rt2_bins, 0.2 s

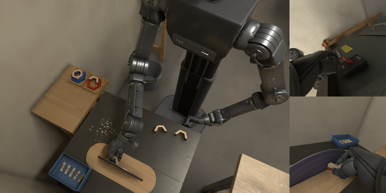R 620 -56 928, 38 33 -86, 72 -69 5, 0, tips 14 30 104, 15 46 105, 5 38 53, -9 36 47, -19 35 43. L 271 122 820, 96 -14 -26, 14 99 0, 0, tips 28 -65 79, 24 -92 102, 4 -33 53, -8 -31 49, -19 -31 46. Base. Camera 691 181 1878, -39 -30 -87, -58 81 -2

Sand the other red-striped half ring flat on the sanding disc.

0 129 128 128 128 128 128 255 128 128 128 128 128 128 128 128 128 128 128 128 128 128 128 128 128 128 128 128 128 255 128 128 128 128 128 128 128 128 128 128 128 128 128 128 128 128 128 128
